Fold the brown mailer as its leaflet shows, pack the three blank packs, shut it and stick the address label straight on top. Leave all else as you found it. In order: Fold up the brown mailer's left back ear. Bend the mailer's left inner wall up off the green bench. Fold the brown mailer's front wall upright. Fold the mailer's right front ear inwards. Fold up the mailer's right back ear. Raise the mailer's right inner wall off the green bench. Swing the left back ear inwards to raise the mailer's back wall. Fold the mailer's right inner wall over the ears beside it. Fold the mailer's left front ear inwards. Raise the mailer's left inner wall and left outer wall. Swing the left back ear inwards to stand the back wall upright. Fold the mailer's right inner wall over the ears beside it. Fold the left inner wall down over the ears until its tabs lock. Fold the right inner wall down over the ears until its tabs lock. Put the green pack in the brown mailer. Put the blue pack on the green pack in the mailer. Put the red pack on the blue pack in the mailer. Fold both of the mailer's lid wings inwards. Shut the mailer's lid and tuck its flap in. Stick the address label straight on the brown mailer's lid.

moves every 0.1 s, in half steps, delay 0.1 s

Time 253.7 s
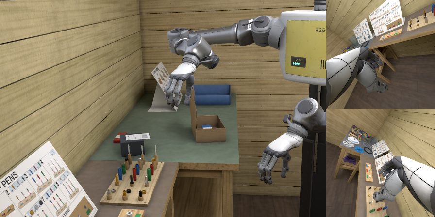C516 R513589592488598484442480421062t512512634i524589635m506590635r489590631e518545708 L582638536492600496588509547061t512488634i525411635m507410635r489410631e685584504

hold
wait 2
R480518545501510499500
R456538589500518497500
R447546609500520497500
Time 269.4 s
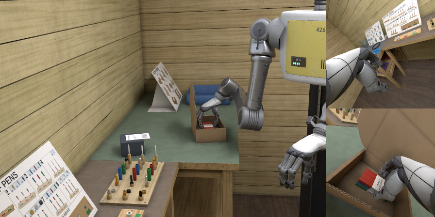C516 R552660740496600500400497497055t513515634i525586636m507586635r489587631e592631665 L589628505482598490585520548061t512488634i525411635m507410635r489410631e703568499

R507450504e511506520
R508448503e522508526
R511446503e531508531
R540448503
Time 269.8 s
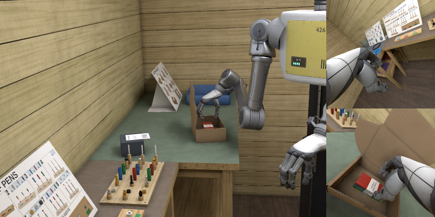C516 R553649740497600501400497497055t513515634i525586636m507586635r489587631e594632669 L589628504482598490585520548061t512488634i525411635m507410635r489410631e704567499

R581452505
R603454505e592510536
R609456505497500500500e633506543 L503498503
R613456506e641494541
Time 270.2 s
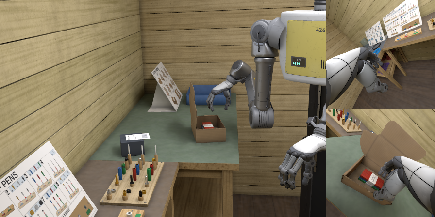C516 R570638741497600501400497497055t513515634i525586636m507586635r489587631e607634676 L588628504482598490585520548061t512488634i525411635m507410635r489410631e704567499

R610456506e630484532
R578468505e588486520
R533488502e537494509
hold
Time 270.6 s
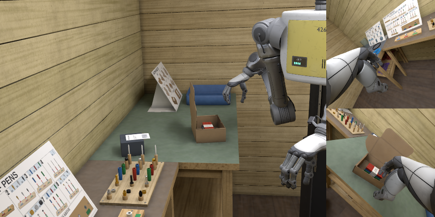C516 R589630741497600501400497497055t513515634i525586636m507586635r489587631e632632683 L589627504482598490585521548061t512488634i525411635m507410635r489410631e704567499

hold
hold
hold
R504500504
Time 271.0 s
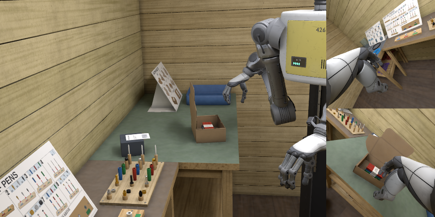C516 R589631741497600500400497497055t513515634i525586636m507586635r489587631e633632683 L589628504482598490585520548061t512488634i525411635m507410635r489410631e704567499

R504500507 L500496506
R501502507
hold
hold
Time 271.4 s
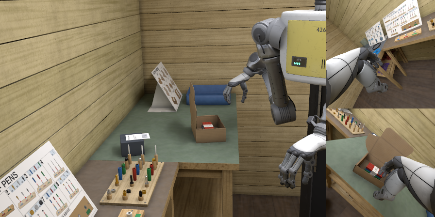C516 R589631742497600500400497497055t513515634i525586636m507586635r489587631e633632683 L589627505482598490585521548061t512488634i525411635m507410635r489410631e704568499

hold
hold
R499498501501500501500
R487496501501496504500
R473492498503492509500e496500507
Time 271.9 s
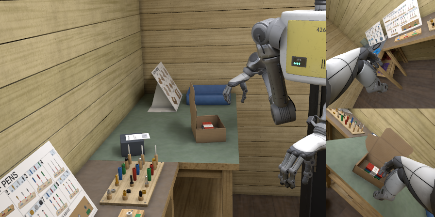C516 R589630742496600501400496496055t513515634i525586636m507586635r489587631e633632683 L589627505482598490585521548061t512488634i525411635m507410635r489410631e704568499

R460486497503486514500e496500510
R446480494504482518500e491500514
R434474490504478521500e487502515
R422466481504474527500e484502518
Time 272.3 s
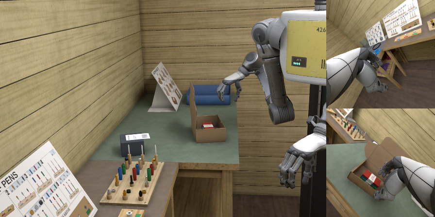C516 R578627740486599502402486485055t513515634i525586636m507586635r489587631e632632685 L589627505482598490585521548061t512488634i525411635m507410635r489410631e704568499

R414458473504470533500e483502520
R408450461503468537500e481502521
R406442450500464540500e479502524
R404434437497460542500e476500527
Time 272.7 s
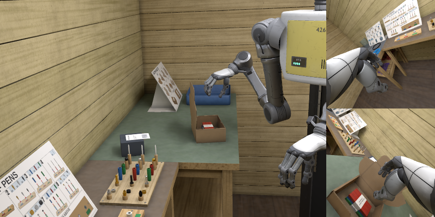C516 R555615731460591497417462460055t513515634i525586636m507586635r489587631e627632692 L589627505482598490585520548061t512488634i525411635m507410635r489410631e704568499

R409428424491458545500e474500525
R417420413486456545500e473498527
R429414402480452545500e472498528
R441410395476450544500e472498528
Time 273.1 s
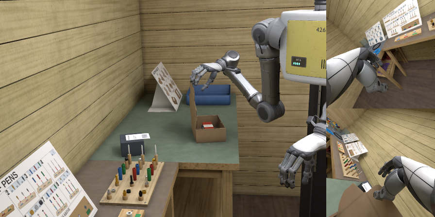C516 R538600714440577477444439443055t513515634i525586636m507586635r489587631e623632697 L588627505482598490585520548061t512488634i525411635m507410635r489410631e704568499

R455410389469450542500e472496528
R471410388462450535500e470496527
R485412391456448527500e469496528
R495418398453448518500e469492528 L501498501
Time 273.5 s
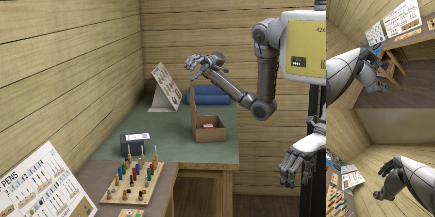C516 R529580689439550439485416447055t513515634i525586636m507586635r489587631e617631705 L588627505482598490585520548061t512488634i525411635m507410635r489410631e704568499

R499426405449448508500e470492527
R502436411446448497500e470490527
R501450418448450484500e473490527
R496464422451454473500e476490527
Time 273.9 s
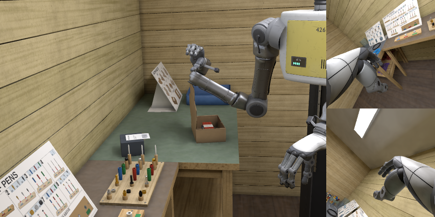C516 R530563667468520407501402479055t513515634i525586636m507586635r489587631e610629712 L588627505482598490585520548061t512488634i525411635m507410635r489410631e704568499

R486478421455458463500e473490524
R468480408462466459500e456488518
R447472384471478459500e428488507
R434468360483490463500e402486495
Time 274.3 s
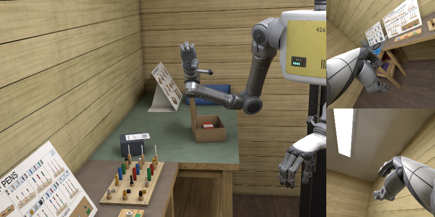C516 R526557647499494400476403506055t513515634i525586636m507586635r489587631e603626718 L589627505482598490585521548061t512488634i525411635m507410635r489410631e704568499

R439472347499500467500e391480487
R453480347513506473500e394476481
R470490353524510479500e394470478
R483500363534512486500e396462477
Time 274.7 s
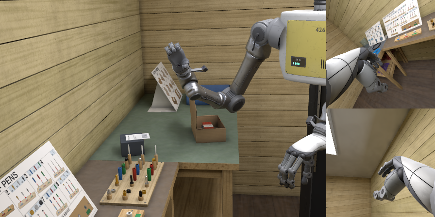C516 R513552614499495400455411505055t513515634i525586636m507586635r489587631e580622715 L588627505482598490585520548061t512488634i525411635m507410635r489410631e704568499

R492512375540512492500e401456477
R498524390544512496500e407452477
R505538405550512499500e412448480
R508546422552512502500e420446481
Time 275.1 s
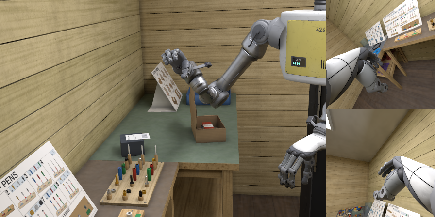C516 R511558588493524403449416483055t513515634i525586636m507586635r489587631e559613710 L588627505482598490585520548061t512488634i525411635m507410635r489410631e704568499

R507550442552510505500e427444483
R507554459552508507500e432442485
R507554473549508510500e439444487
R504550487547508510500e446446488
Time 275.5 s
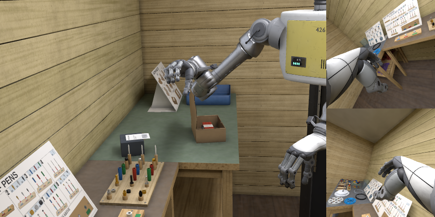C516 R512571576485558420450425456055t513515634i525586636m507586635r489587631e544603706 L588627505482598490585520548061t512488634i525411635m507410635r489410631e704567499

R500546497544508510500e453450490
R499542504540506509500e462454490
R499534510534504509500
R499526513528504509500
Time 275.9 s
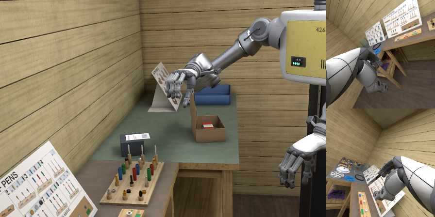C516 R511583576476578442452438437055t513515634i525586636m507586635r489587631e535593704 L588627505482598490585520548061t512488634i525411635m507410635r489410631e704567499

R499522513523504506500
R499516510518504504500
R499508507511502503500
R501502504
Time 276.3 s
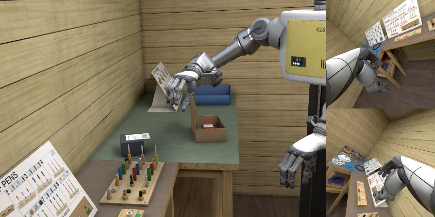C516 R510588579471584455453446430055t513515634i525586636m507586635r489587631e531587704 L588627505482598490585520548061t512488634i525411635m507410635r489410631e704567499

hold
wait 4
R500496500
hold
hold
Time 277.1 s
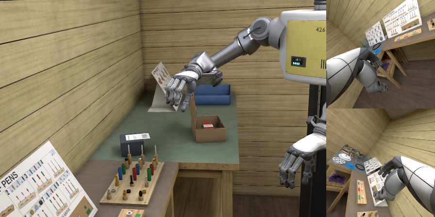C516 R510588579471585456453447429055t513515634i525586636m507586635r489587631e531587703 L588627505482598490585520548061t512488634i525411635m507410635r489410631e704567499

hold
Re490484501
Re479460507
Re473446507
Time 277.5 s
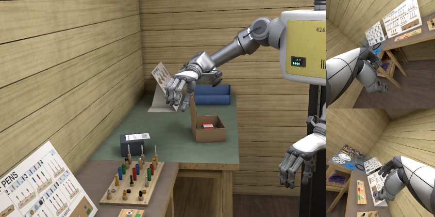C516 R510588579471585456453447429055t513515634i525586636m507586635r489587631e530585704 L588627505482598490585520548061t512488634i525411635m507410635r489410631e704567499

Re476450507
hold
hold
hold
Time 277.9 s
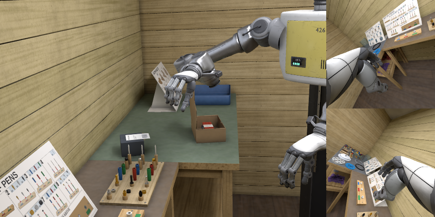C516 R510588579471585456453447430055t513515634i525586636m507586635r489587631e526576706 L588627505482598490585520548061t512488634i525411635m507410635r489410631e704568499

B500499499
B497494492
B492486481
R500498508 B487478470
B482470459
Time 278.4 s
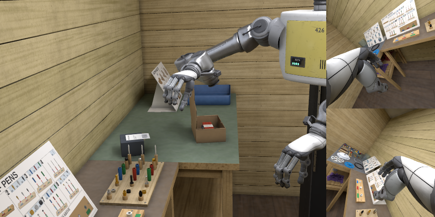C516 R508588585470585457451447430055t513515634i525586636m507586635r489587631e527576713 L584628509482598491587520546061t512488634i525411635m507410635r489410631e699568501

B477462449
B473456440
B470451433
B468448427
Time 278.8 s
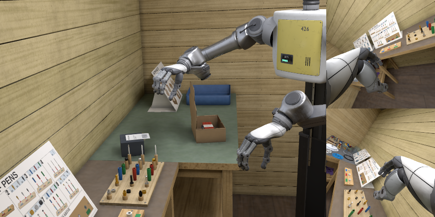C516 R498588628464585462441447439055t513515634i525586636m507586635r489587631e535576751 L562627541481598494592520532061t512488634i525411635m507410635r489410631e675568515

B466445423
B464444422
B464444422
B465446424
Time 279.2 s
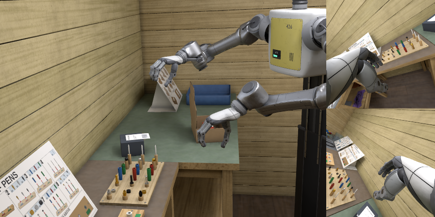C516 R494588693456585471429447453055t513515634i525586636m507586635r489587631e558576804 L537628594480598498597520511061t512488634i525411635m507410635r489410631e642567543

B468449428
R504498495502500501500 B471453434
B474457442
B479464451
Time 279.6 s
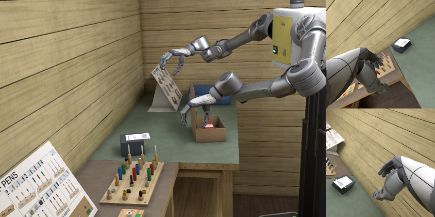C516 R506588756451585481421447470055t513515634i525586636m507586635r489587631e592576849 L526627650480598502597520489061t512488634i525411635m507410635r489410631e617567577

B483472461
B488480471
B493488484
hold
